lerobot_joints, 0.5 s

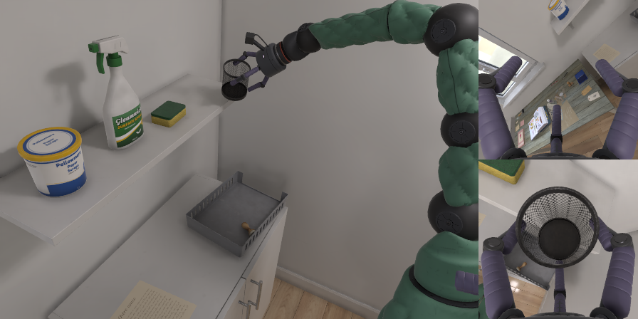R joints 68 0 5 89 44 30 59, 337 -776 574, 64 -46 -62, 5 -78 63, 91. L joints -8 -31 18 118 56 36 77, 420 69 709, 61 -73 -30, -79 -55 -28, 102. Torso joints 363. Camera 666 166 987, -28 -76 -58, -95 31 6
{"right_j1.pos": 68.0, "right_j2.pos": 0.1, "right_j3.pos": 4.6, "right_j4.pos": 89.4, "right_j5.pos": 44.4, "right_j6.pos": 30.1, "right_j7.pos": 58.9, "right_grip.pos": 90, "left_j1.pos": -8.4, "left_j2.pos": -30.9, "left_j3.pos": 18.1, "left_j4.pos": 118.3, "left_j5.pos": 56.1, "left_j6.pos": 36.1, "left_j7.pos": 77.1, "left_grip.pos": 100, "t1.pos": 362.8}

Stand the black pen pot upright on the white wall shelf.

{"right_j1.pos": 62.9, "right_j2.pos": 13.7, "right_j3.pos": -2.4, "right_j4.pos": 74.4, "right_j5.pos": 21.4, "right_j6.pos": 36.7, "right_j7.pos": 106.2, "right_grip.pos": 69, "left_j1.pos": -8.4, "left_j2.pos": -30.9, "left_j3.pos": 18.1, "left_j4.pos": 118.3, "left_j5.pos": 56.1, "left_j6.pos": 36.2, "left_j7.pos": 77.1, "left_grip.pos": 100, "t1.pos": 362.8}
